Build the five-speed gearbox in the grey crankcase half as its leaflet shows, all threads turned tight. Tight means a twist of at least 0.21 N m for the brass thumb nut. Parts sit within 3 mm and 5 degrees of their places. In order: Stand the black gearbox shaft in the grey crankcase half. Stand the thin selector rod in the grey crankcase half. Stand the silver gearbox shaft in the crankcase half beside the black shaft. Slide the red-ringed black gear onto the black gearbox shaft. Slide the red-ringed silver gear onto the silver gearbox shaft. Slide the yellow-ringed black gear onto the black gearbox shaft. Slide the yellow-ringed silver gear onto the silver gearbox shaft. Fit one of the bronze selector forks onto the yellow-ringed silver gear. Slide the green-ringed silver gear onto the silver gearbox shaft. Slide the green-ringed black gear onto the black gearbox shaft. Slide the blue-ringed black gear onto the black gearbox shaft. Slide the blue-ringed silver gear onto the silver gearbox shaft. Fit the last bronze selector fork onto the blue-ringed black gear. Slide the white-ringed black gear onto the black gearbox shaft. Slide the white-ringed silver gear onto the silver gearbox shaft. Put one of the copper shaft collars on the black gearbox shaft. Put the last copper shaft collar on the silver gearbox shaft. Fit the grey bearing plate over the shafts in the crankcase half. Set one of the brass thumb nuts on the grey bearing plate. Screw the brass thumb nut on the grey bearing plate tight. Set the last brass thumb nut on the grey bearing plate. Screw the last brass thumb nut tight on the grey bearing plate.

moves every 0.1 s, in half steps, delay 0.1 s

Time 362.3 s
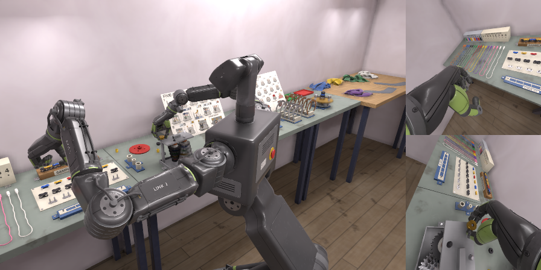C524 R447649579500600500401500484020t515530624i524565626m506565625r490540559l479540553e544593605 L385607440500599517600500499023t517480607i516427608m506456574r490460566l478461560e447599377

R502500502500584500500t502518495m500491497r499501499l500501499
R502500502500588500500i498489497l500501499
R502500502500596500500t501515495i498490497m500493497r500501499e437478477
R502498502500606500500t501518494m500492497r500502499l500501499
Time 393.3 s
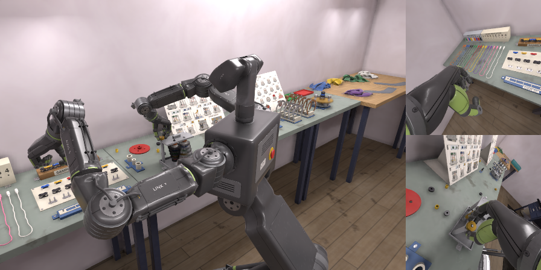C524 R446649579500600500568500573022t515527625i524564626m506565626r490540566l479539560e501582578 L385607441500599517600500499023t517480607i516427608m506456574r490460566l478461560e447599377

Rt503528490i497486495m500488494r500500497l500500497
Rt504539482i497480492m499482491l501500497
R504498500t504537483i497480492r500500497
Rt504537483i497479492m500482492r500500497l501501497
R504498500500504500500
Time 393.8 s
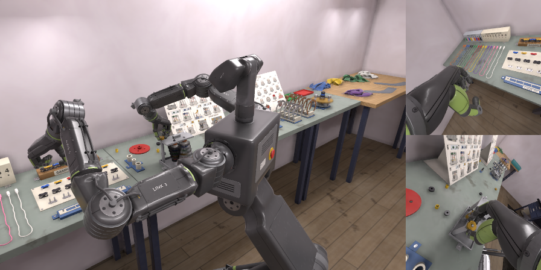C524 R446649579500600500568500573018t515530624i525563625m505564625r490540563l479539557e501582578 L385608441500599517600500499023t517480607i516427608m506456574r490460566l478461560e447599377

R502498496500516500500m500482492r500500497
R500498494500524500500r500500497l500500498e483506483
R500498494498528500500
R500498492498528500500t506536483m499480491r500501497l500501498
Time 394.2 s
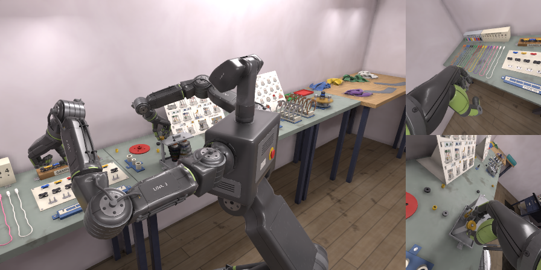C524 R446649579500600501575500566018t514530624i527562625m506564625r490540560l479540554e499583577 L385607441500599517600500499023t517480607i516427608m506456574r490460566l478461560e447599377

R502498492500528500500
R502498492500522502500
R502498492498512502500t509534484i493479491m500480490r500501499l500501499
hold
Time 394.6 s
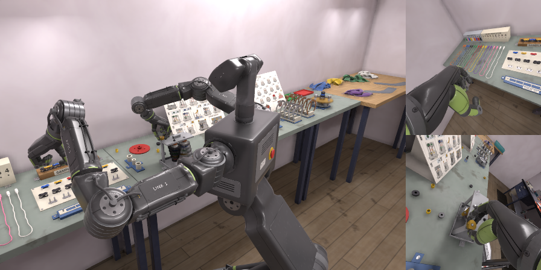C524 R446649579500600501587499550017t512532623i528563626m505564625r490541557l479541552e497585575 L385607441500599517600500499023t517480607i516427608m506456574r490460566l478461560e447599377

hold
Rt510534484i492478490r499501499
hold
hold
